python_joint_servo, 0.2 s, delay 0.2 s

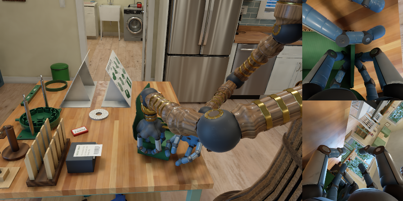R joints 81 40 -132 117 19 -15 21, 543 59 88, 54 78 -31, 32 14 94, 62, tips 0 -41 179, 40 0 179, 0 40 179, -40 0 179. L joints 17 69 -100 82 74 -80 8, 650 -28 37, -8 2 -100, -51 86 6, 10, tips 0 17 170, 14 -2 169, 4 -13 169, -12 5 168. Torso joints 393. Base. Camera 664 789 748, 0 -88 -48, -100 -3 5
right.servo_j([1.407, 0.699, -2.310, 2.035, 0.324, -0.269, 0.366])
right.gripper.move(0.062)
right.move_thumb(0.000, -0.041, 0.179)
right.move_index(0.040, 0.000, 0.179)
right.move_middle(0.000, 0.040, 0.179)
right.move_ring(-0.040, 0.000, 0.179)
left.servo_j([0.300, 1.205, -1.751, 1.422, 1.297, -1.398, 0.143])
left.gripper.move(0.010)
left.move_thumb(0.000, 0.017, 0.170)
left.move_index(0.014, -0.002, 0.169)
left.move_middle(0.004, -0.013, 0.169)
left.move_ring(-0.012, 0.005, 0.168)
torso.move(0.393)
base.move(0.000, 0.000, 0.000)

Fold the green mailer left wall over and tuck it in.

right.servo_j([1.391, 0.715, -2.290, 2.065, 0.348, -0.297, 0.386])
right.move_index(0.041, 0.000, 0.179)
right.move_middle(0.000, 0.041, 0.179)
right.move_ring(-0.047, -0.026, 0.177)
left.servo_j([0.303, 1.204, -1.752, 1.428, 1.297, -1.401, 0.149])
left.gripper.move(0.000)
left.move_thumb(0.000, 0.009, 0.166)
left.move_index(0.000, 0.000, 0.160)
left.move_middle(0.000, 0.000, 0.160)
left.move_ring(0.000, 0.000, 0.160)
